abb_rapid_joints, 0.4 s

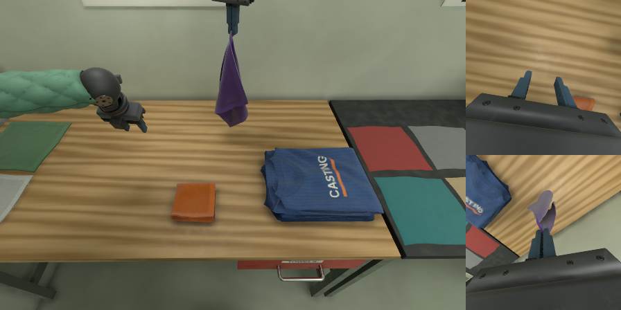R joints 114 19 -110 79 114 -83 80, 886 2 1231, 0 0 -100, 43 90 0, 3. L joints 96 65 -107 125 65 -69 61, 691 314 1008, 37 0 -93, -9 -100 -4, 46. Torso joints 741. Base. Head 0 48. Camera 144 4 1498, 66 0 -75, 0 -100 0
T_ROB_R: MoveAbsJ [114.0,19.0,-110.5,78.8,114.2,-82.8,79.7], vmax, fine, tool0;
T_ROB_R: g_MoveTo 2.6;
T_ROB_L: MoveAbsJ [96.0,65.0,-107.2,125.5,64.7,-69.2,60.8], vmax, fine, tool0;
T_ROB_L: g_MoveTo 46.5;
Set_torso [741.0];
Set_base [0.0,0.0,0.0];
Set_head [-0.1,48.1];

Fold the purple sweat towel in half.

T_ROB_R: MoveAbsJ [114.3,16.1,-111.3,75.5,115.8,-82.3,93.4], vmax, fine, tool0;
T_ROB_R: g_MoveTo 0.0;
T_ROB_L: MoveAbsJ [95.7,63.8,-108.0,130.4,49.1,-67.8,74.3], vmax, fine, tool0;
T_ROB_L: g_MoveTo 46.3;
Set_torso [737.1];
